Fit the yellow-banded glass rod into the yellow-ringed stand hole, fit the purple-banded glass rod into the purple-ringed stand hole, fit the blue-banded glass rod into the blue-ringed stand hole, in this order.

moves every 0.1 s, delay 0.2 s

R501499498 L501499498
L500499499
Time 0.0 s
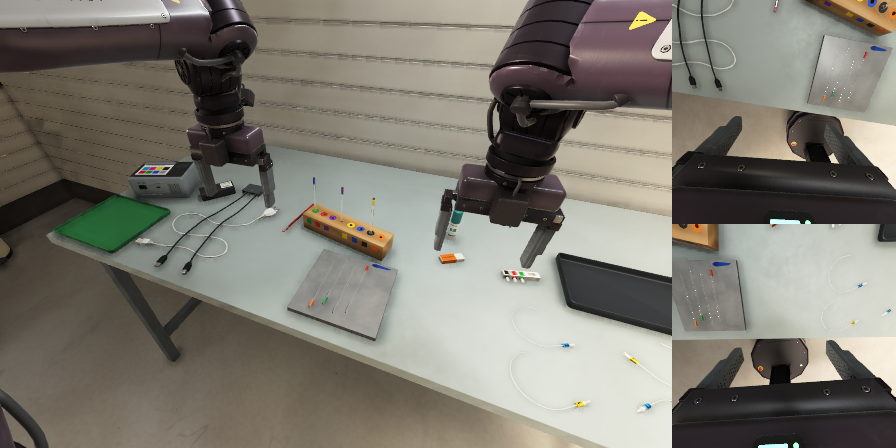C539 R550579328500600500595500469110e579503256 L453577362500600500595500469110e418506295

L496498499501499500500
R500500499 L491496500502499499500
L485494501502498499500
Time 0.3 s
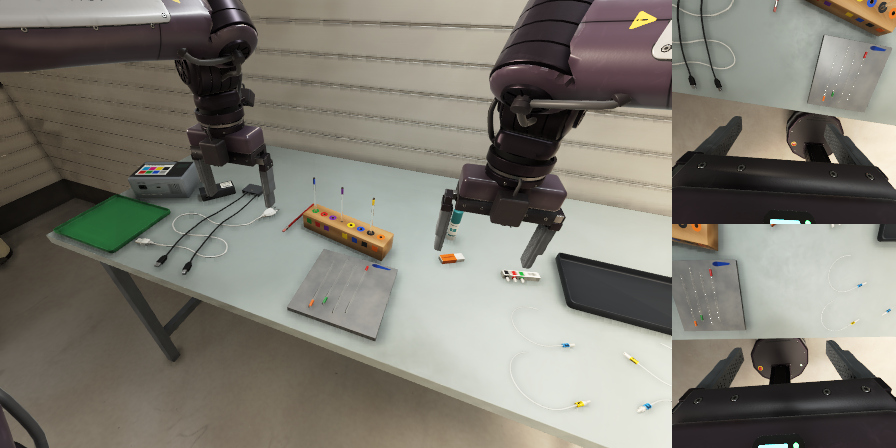C539 R550579327500600500595500469110e579503256 L453577362500600500595500469110e418506295

L479492502503497499500
L473492502504496498500
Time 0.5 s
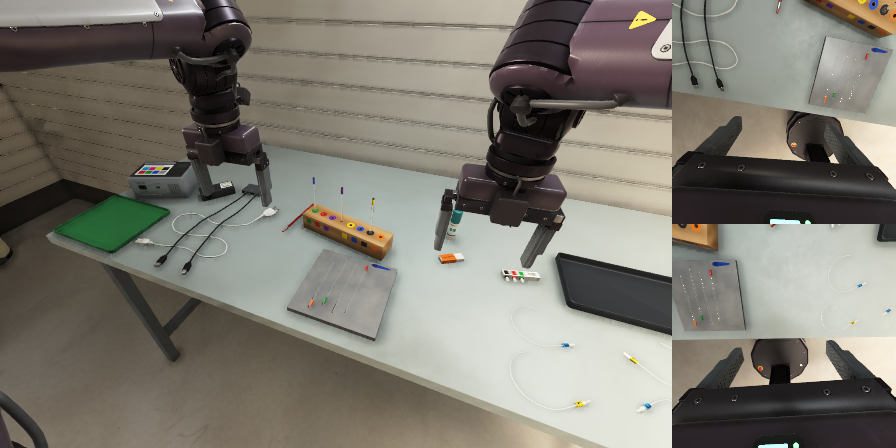C539 R550579328500600500595500469110e578503256 L451577363501600501595500470110e416506294

L468492502505496497500
L464493501505495496500e478504485
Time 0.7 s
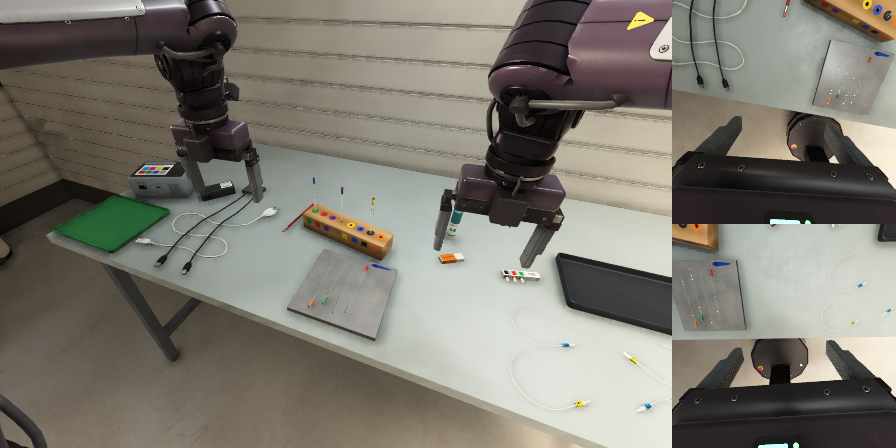C539 R550579328500600500595500469110e578503256 L447575364502600503596499472110e413506293

L461494499505495496500e476505483
L460497497506495495500e472510483
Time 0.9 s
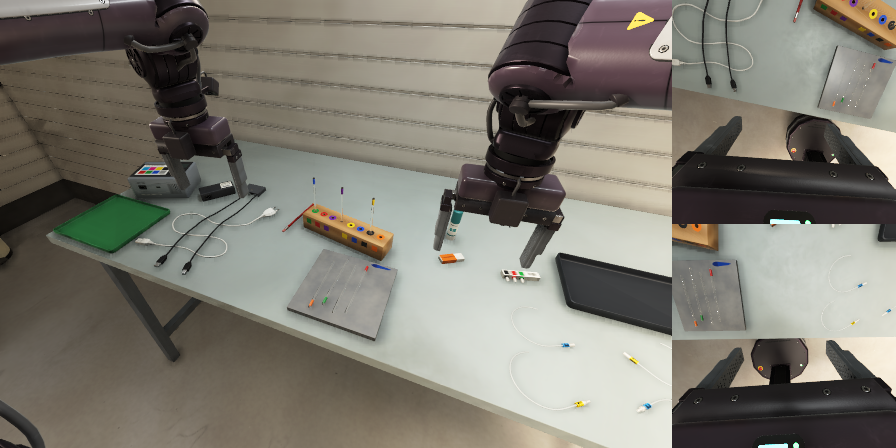C539 R550579328500600500595500469110e578503256 L439573364504600507597498475110e408507290

L460502496506495494500e470516482
L461507495505496494500e471520483
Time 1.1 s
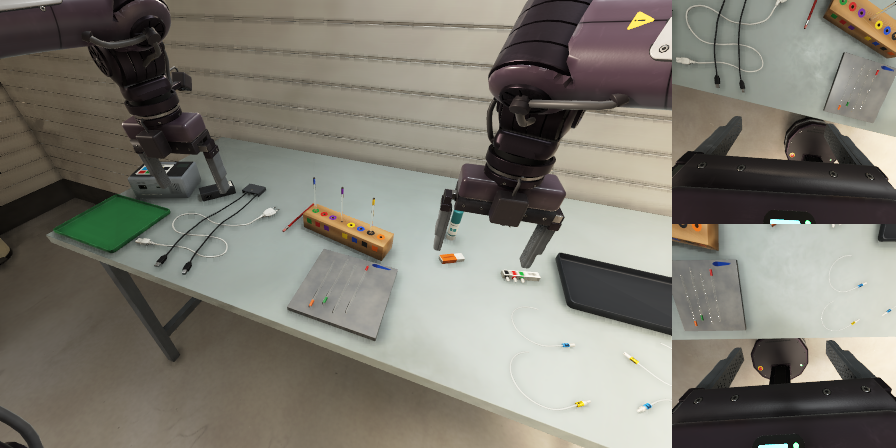C539 R550579328500600500595500469110e579503256 L431572365507599511598495479110e402508286

L464512494505496493500e471524483
L471518494505497492500e471530484
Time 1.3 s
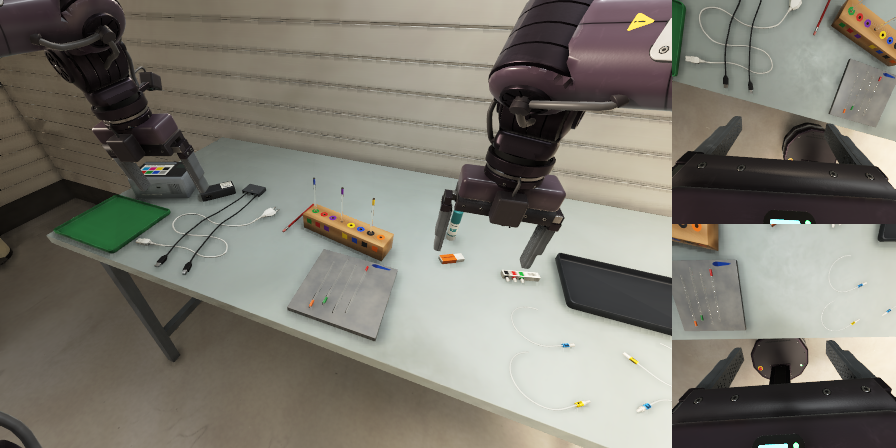C539 R550579328500600500595500469110e579503257 L422573364512598516598491482110e394512281

L479524494504499491500e474535487
L488529495504500490500e477539491
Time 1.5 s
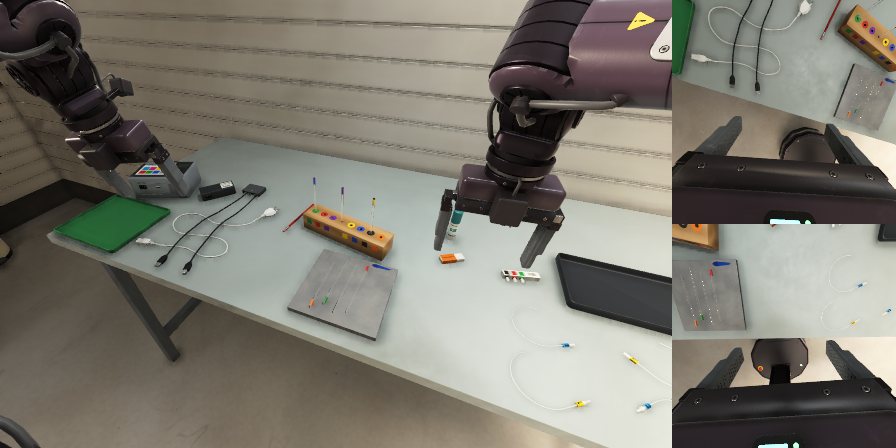C539 R550579328500600500595500469110e579503256 L413576364517597520598486485110e387517276

L499532498504502490500
L510534501504503490500
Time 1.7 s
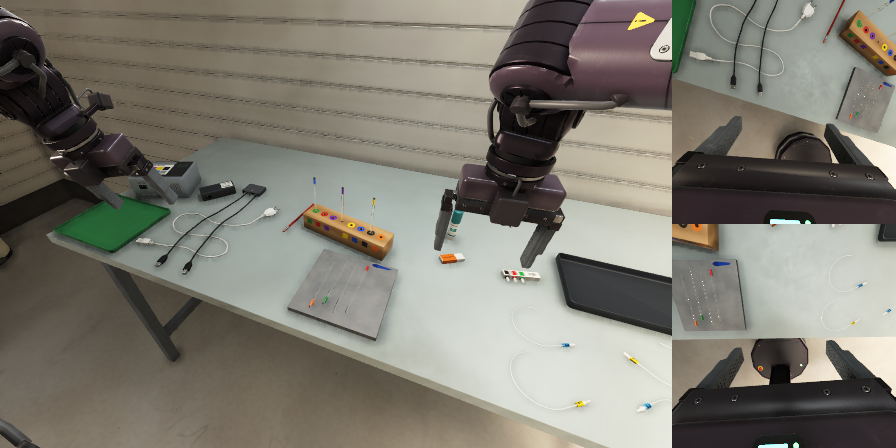C539 R550579328500600500595500469110e579503257 L408581363524594523597479485110e381525273

L520536504503503491500
L530536506503504492500e496544510
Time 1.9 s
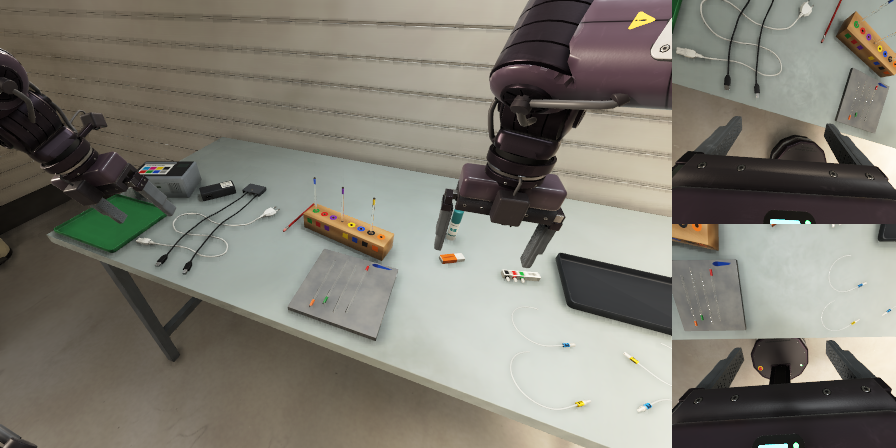C539 R550579328500600500595500469110e579503257 L408588363532591525594472483110e377535272

L540533508503505492500
L550528510503507493500e507544521
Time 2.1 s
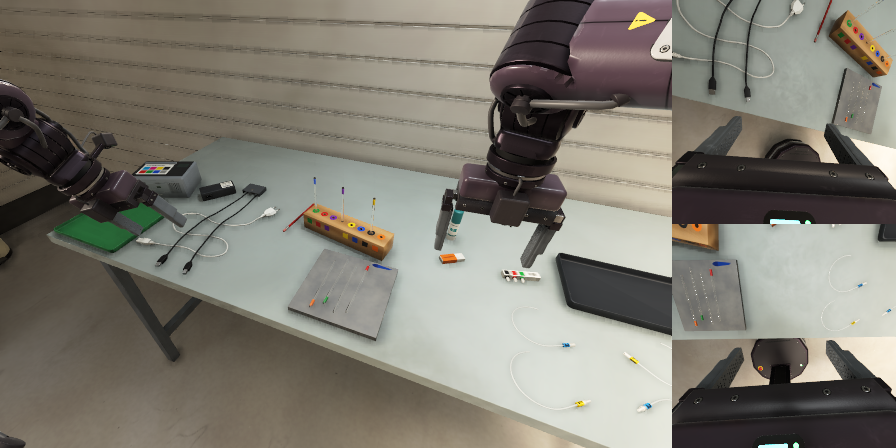C539 R551579328500600500595500469110e579503257 L412597364539588527592465480110e374545272

L558524509503508495500e513540525
L569514511505510496500e519537530
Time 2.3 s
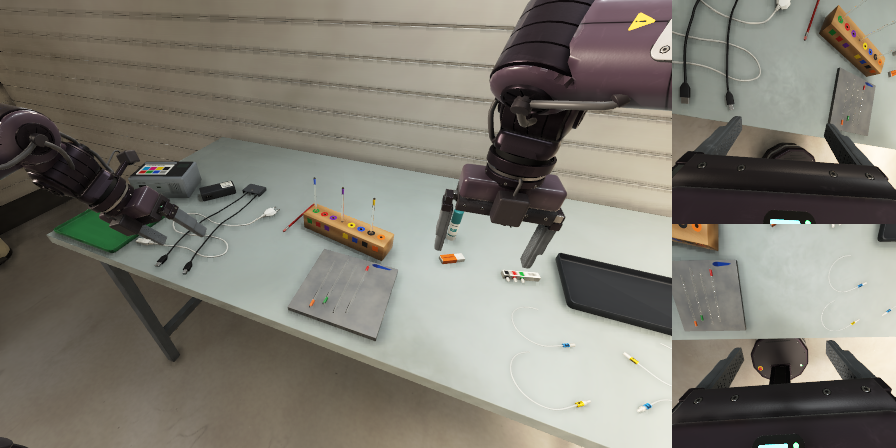C539 R551579328500600500595500469110e579503257 L421604366546585527588460475110e374555275

L573509509506511497500e523530533
L574501508507511498500e526521534
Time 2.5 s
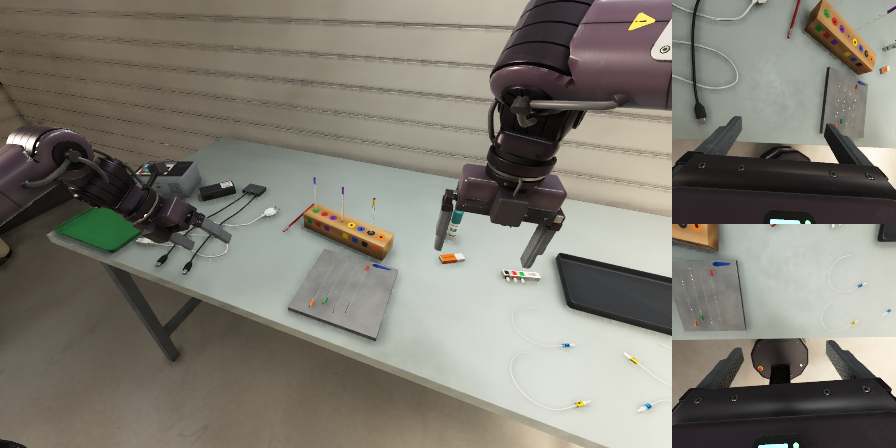C539 R550579328500600500595500469110e579503256 L433610369551582526585457469110e377564281

L574496505508511500500e529515534
L572492503508511501500e532511534
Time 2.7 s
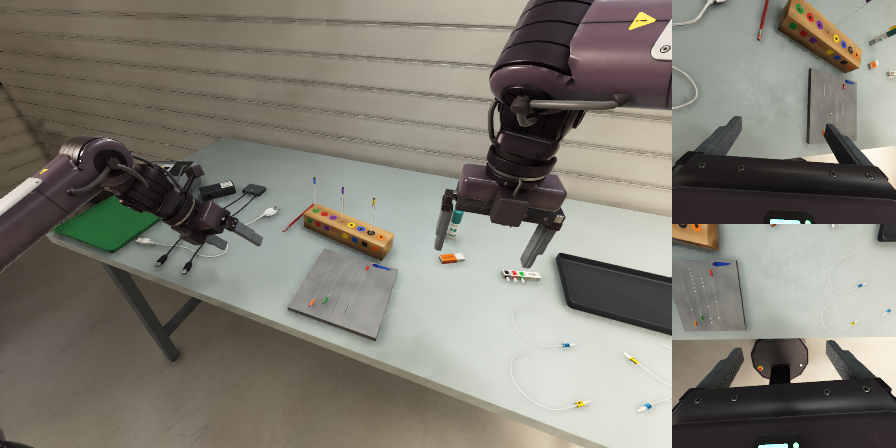C539 R550579328500600500595500469110e579503256 L449612371555580524581457460110e382571288

L565490504508508503500e533503533
L556490506509505505500e532497530
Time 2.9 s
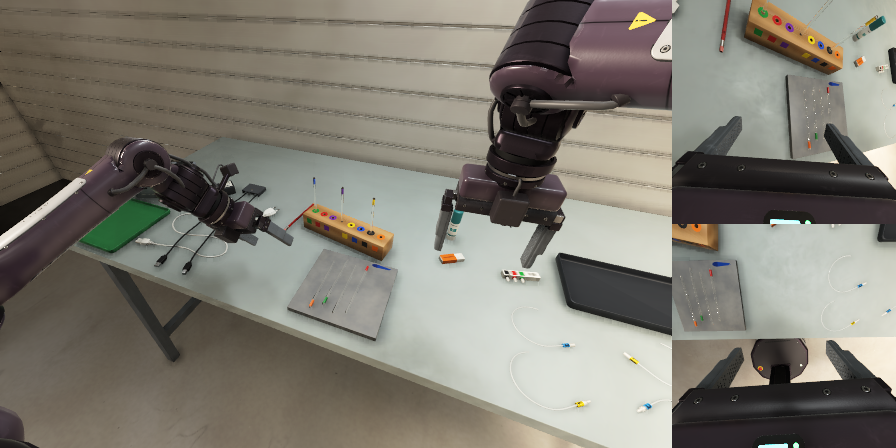C539 R550579328500600500595500469110e579503256 L466612372557578524577459451110e388574295

R501499498 L547491509509501506500e530493526
L540491510509498507500e529491523
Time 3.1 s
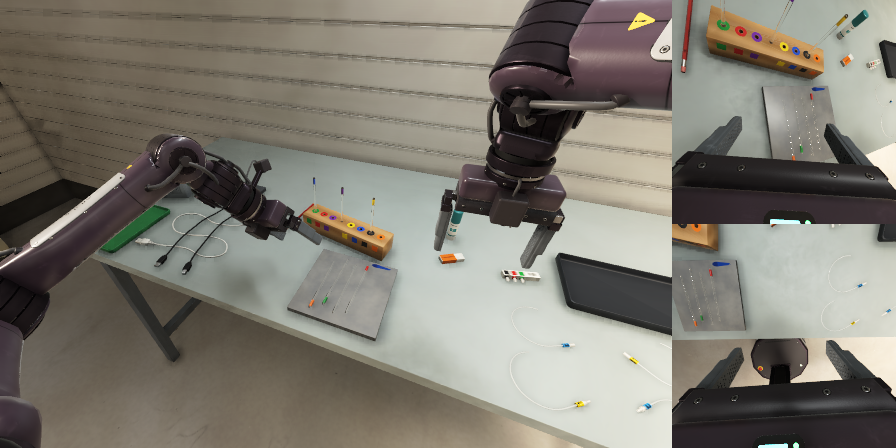C539 R550579328500600500595500469110e579503256 L481610373557578525574464443110e395575302

L533490511510497507500e527488520
L528489510510497507500e523487516
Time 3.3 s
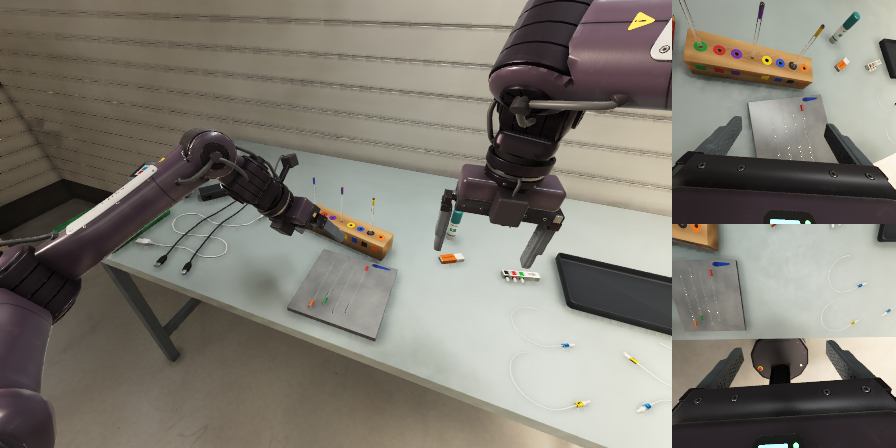C539 R550579328500600500595500469110e579503256 L491608376554579529575471440110e401573308

L524489509509497506500e523488514
L520489507509497505500e520489511
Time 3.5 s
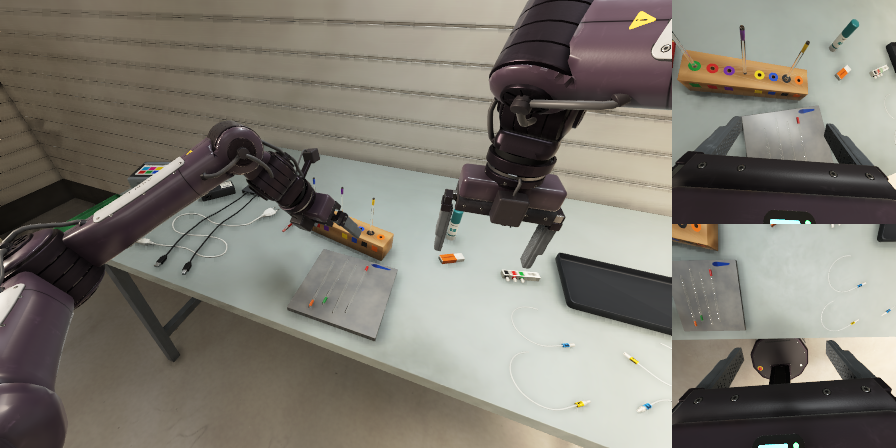C539 R550579327500600500595500469110e578503256 L499606378549579536577480440110e407571312

L516490506508497504500e518490509
L513490504506498503500e514491507
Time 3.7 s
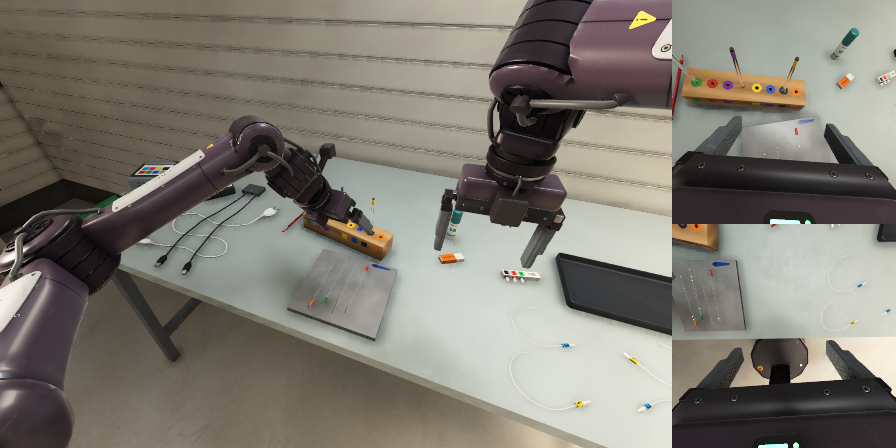C539 R550579327500600500595500469110e578503256 L504604381544579543579488440110e412568315

L509492503505498502500e510492505
L506494501504499502500e508496503
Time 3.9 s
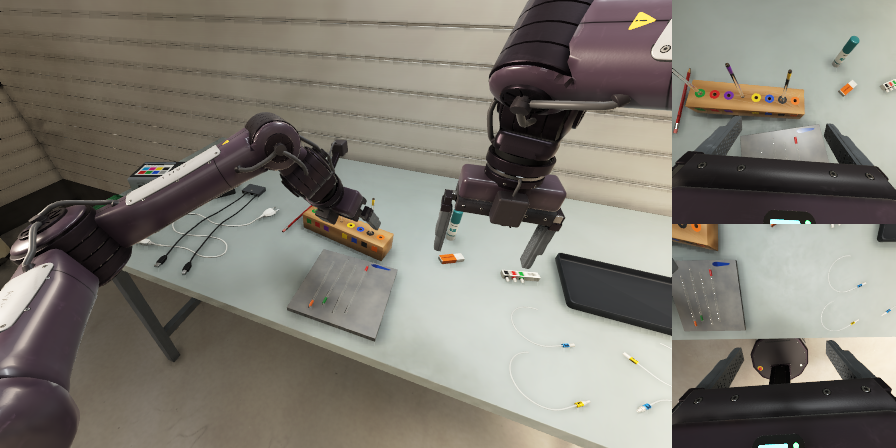C539 R550579327500600500595500469110e578503256 L508602382540577549581495442110e415565317

L503496500e507498502
hold
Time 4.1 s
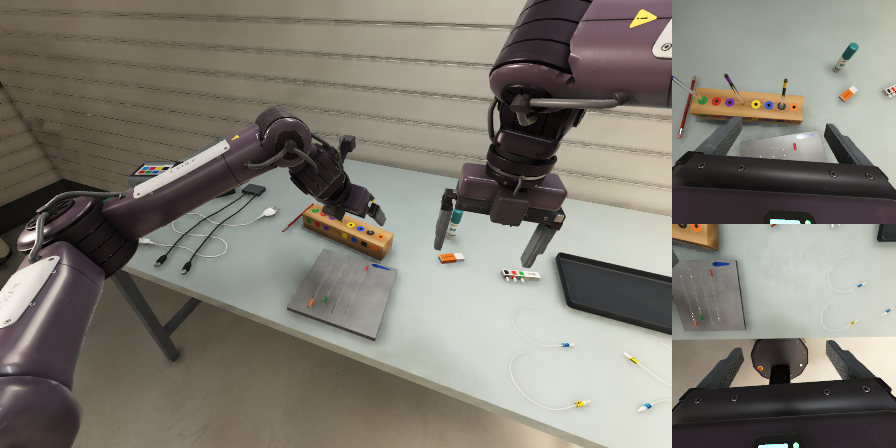C539 R550579327500600500595500469110e578503256 L510600383538576552582498443110e417563318

hold
hold
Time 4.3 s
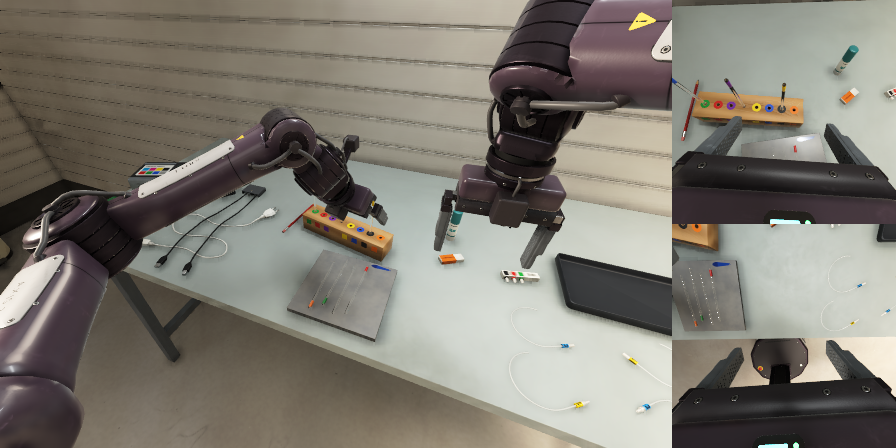C539 R550580328500600500595500469110e578503256 L511600384537576554582500443110e418563318

hold
hold
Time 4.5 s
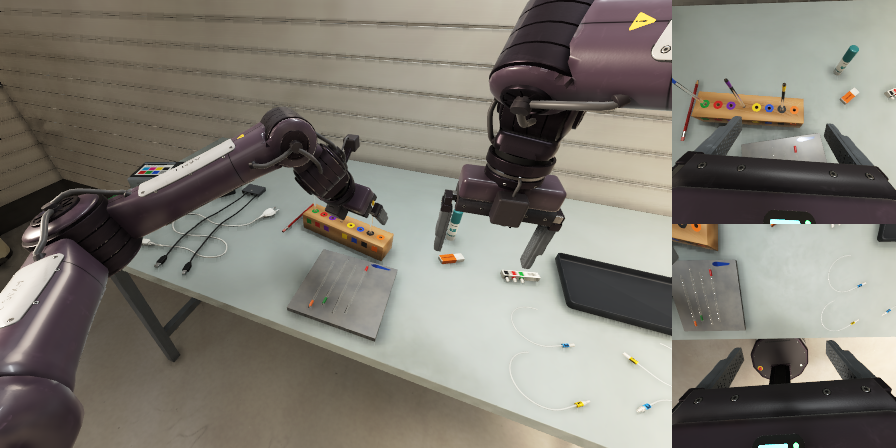C539 R550580327500600500595500469110e579503256 L511600384537576554582500443110e418563318

hold
L500499497
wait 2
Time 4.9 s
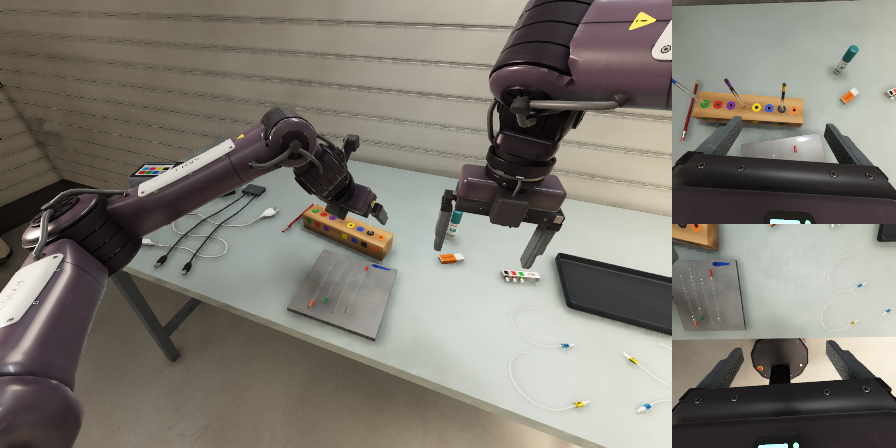C539 R550580327500600500595500469110e578503256 L511600384537576554582500443110e418563318

L501499498
hold
L501499499500500500460
L502501501500500500460
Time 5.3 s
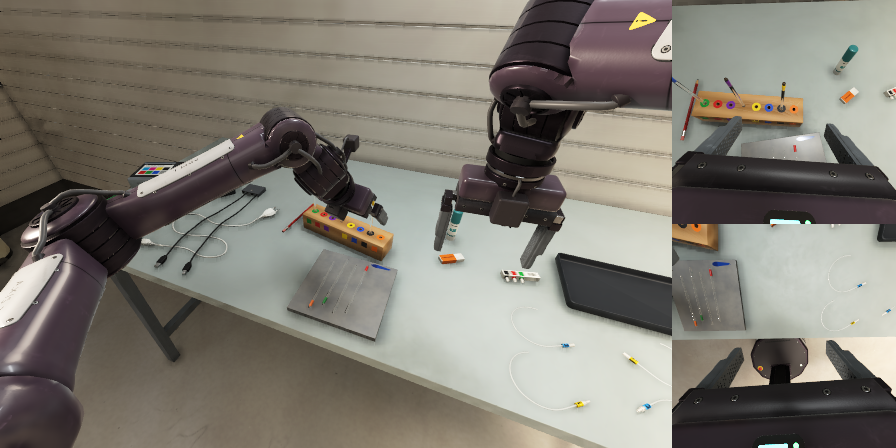C539 R550580327500600500595500469110e579503256 L511600383537576554582500443110e418563318

L503504503501500500460
L504507506
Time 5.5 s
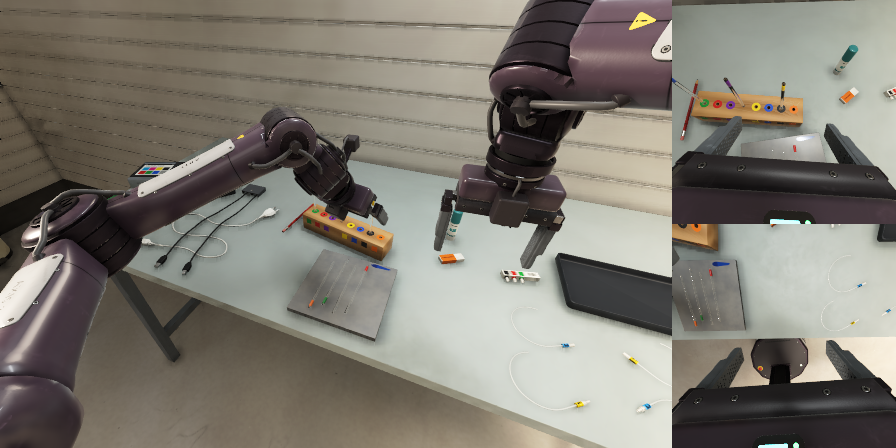C539 R550580327500600500595500469110e578503256 L511600383538576553582500443110e418563318

L505509508500499500500
L506509509500499500460
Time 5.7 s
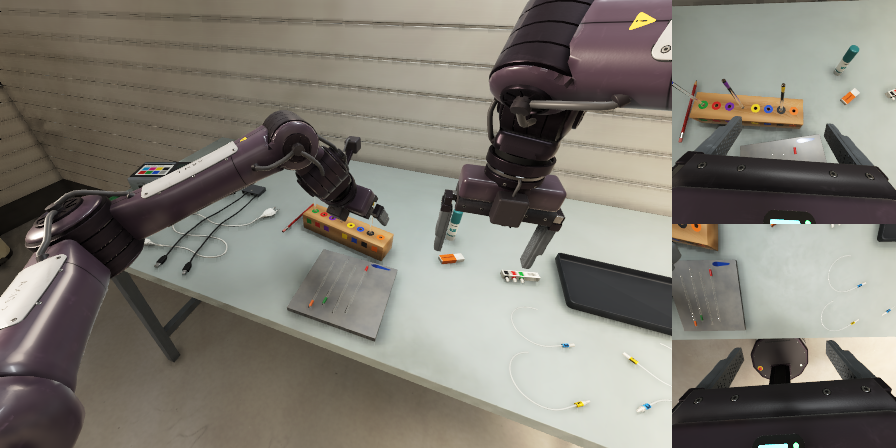C539 R550580327500600500595500469110e578503256 L512601385537575554582500443103e419563318

L506510509500499500460
L505508507500499500460
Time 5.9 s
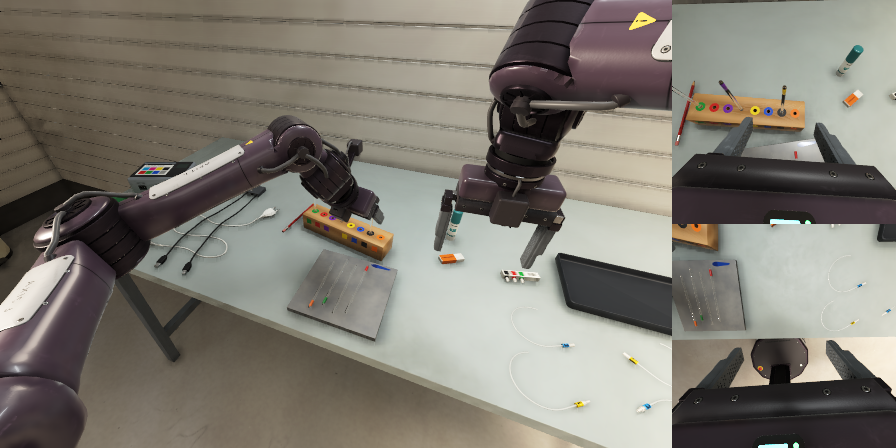C539 R550580327500600500595500469110e579503256 L513604387537576554582500443074e420564319

L503506505500500500464
L502502502
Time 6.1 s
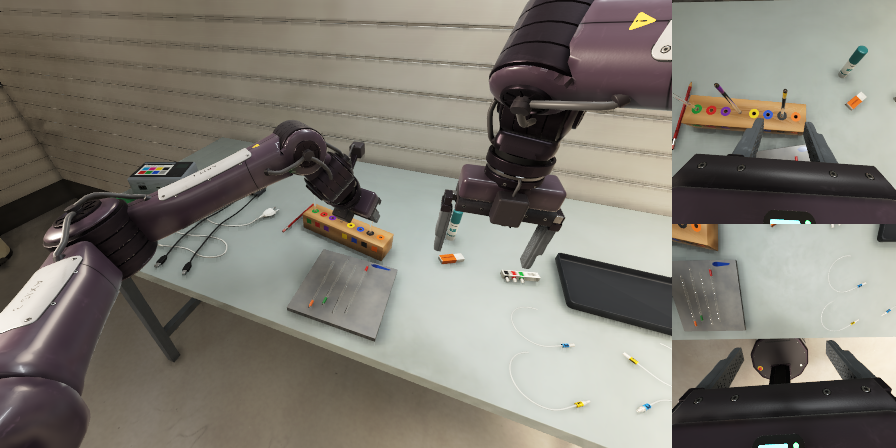C539 R550580327500600500595500469110e578503256 L514606389537576554583500444046e422565319

hold
L500499499
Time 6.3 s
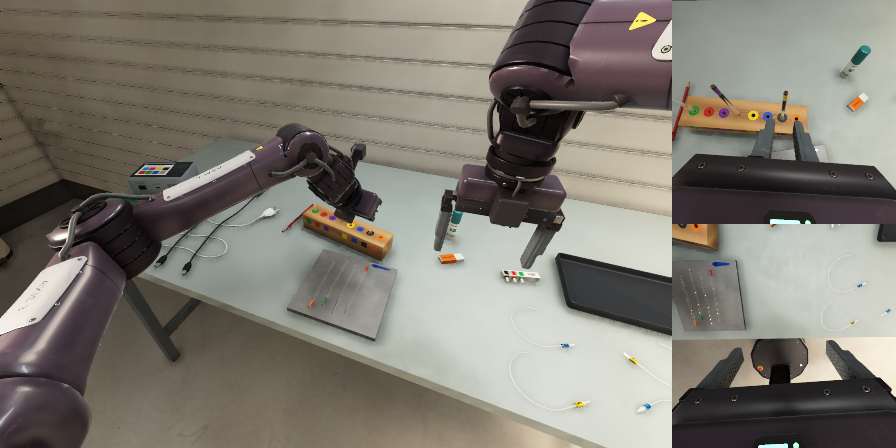C539 R550580327500600500595500469110e578503256 L515607390537576554583500444018e423566320

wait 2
L504503504
L508508512
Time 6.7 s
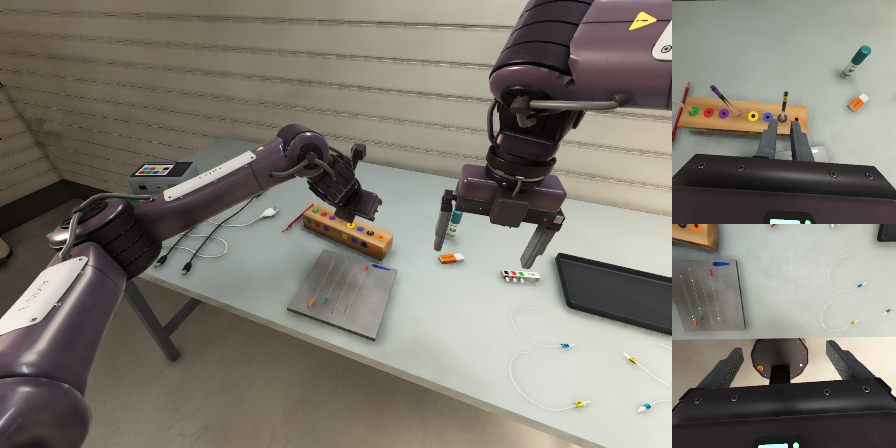C539 R550579327500600500595500469110e578503256 L515607390537576554583500444017e423566320

L512511517
L514512519
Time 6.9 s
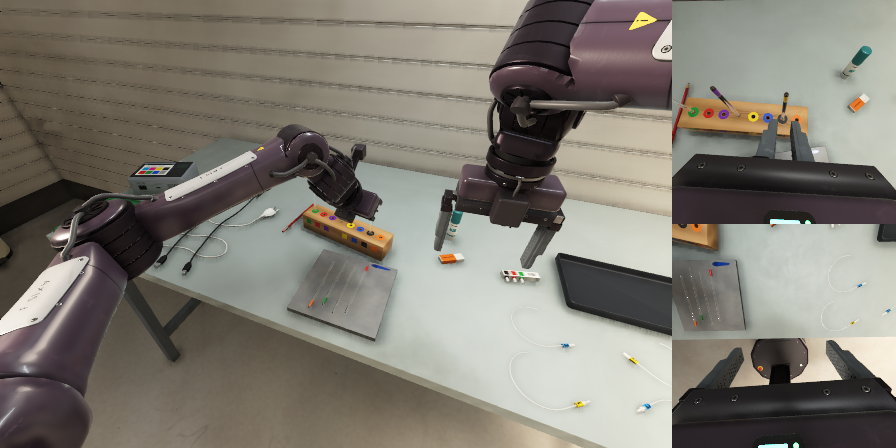C539 R550579327500600500595500469110e579503256 L516608391537576554583500444017e424566320

L512510515
L507506509
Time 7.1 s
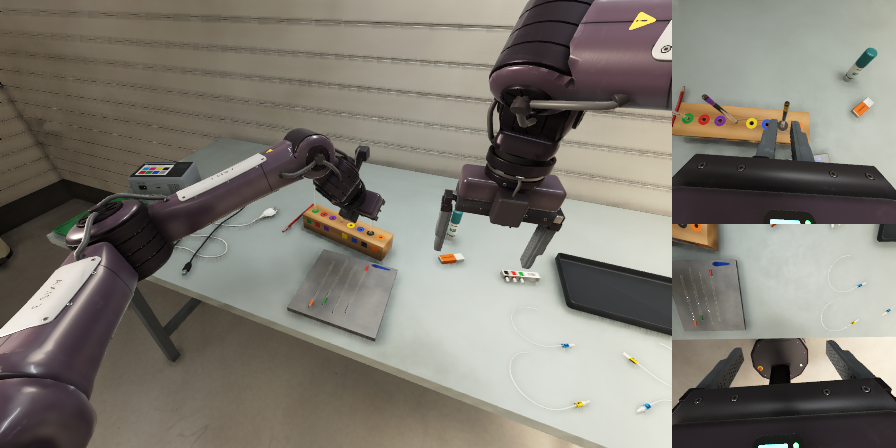C539 R550579327500600500595500469110e579503256 L518611395537576554583500444017e428567321

L503502504
hold
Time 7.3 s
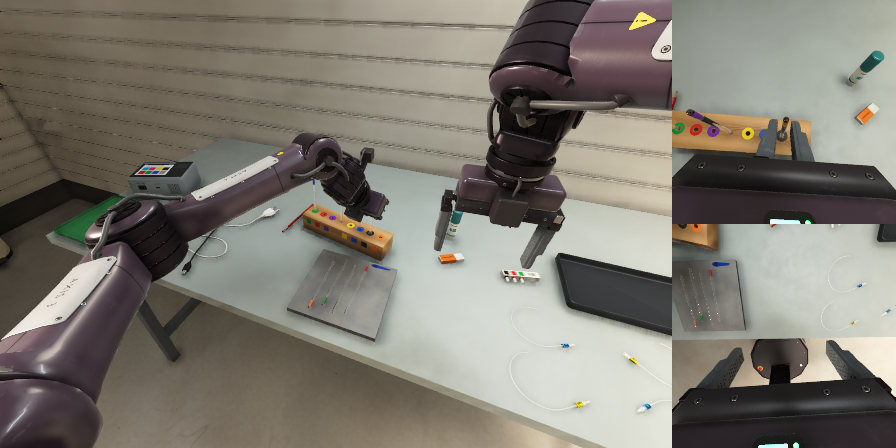C539 R550580327500600500595500469110e578503256 L521613399537576554583500444017e432567321

hold
L501499498501500500490
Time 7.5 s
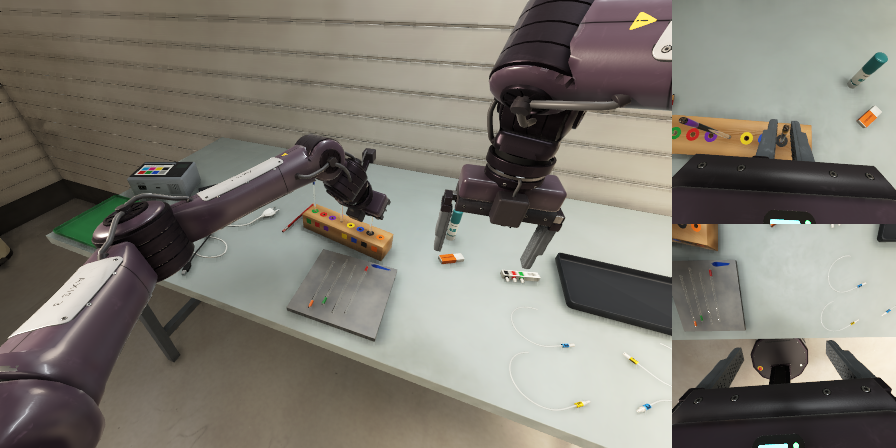C539 R550580327500600500595500469110e578503256 L522614401537576554583500444017e433567321

R500500499
L500499499
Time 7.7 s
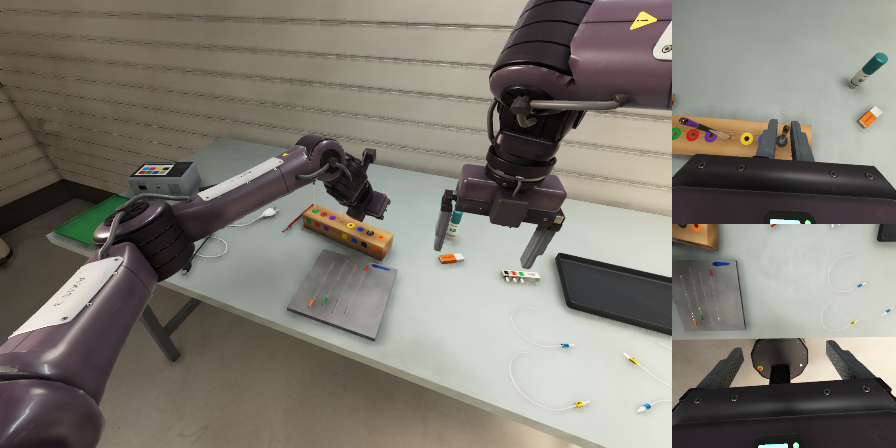C539 R550579327500600500595500469110e579503256 L522614401537576554583500444017e434567321

hold
hold
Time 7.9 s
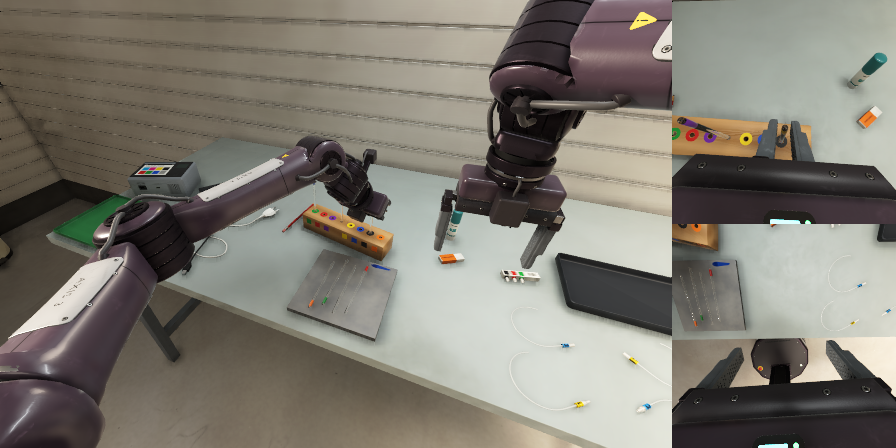C539 R550580327500600500595500469110e578503256 L522614401537575554583500444017e434568321

hold
L500498498500500500497
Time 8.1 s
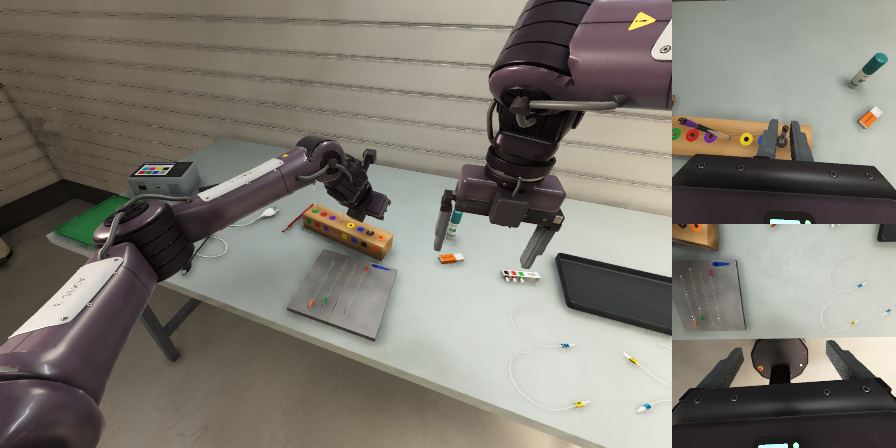C539 R550580327500600500595500469110e578503256 L522614401537575554583500444008e433568321

hold
L500499499
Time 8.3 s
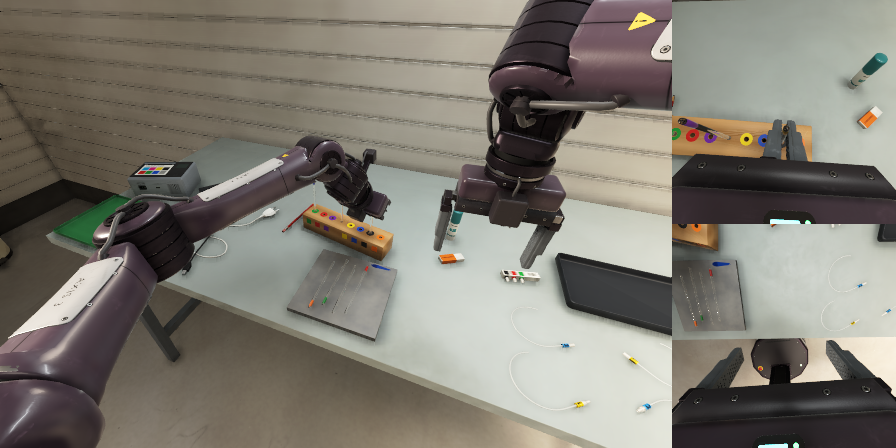C539 R550580327500600500595500469110e578503256 L522614401537575554583500444006e434568321

L500499499500500500507
hold
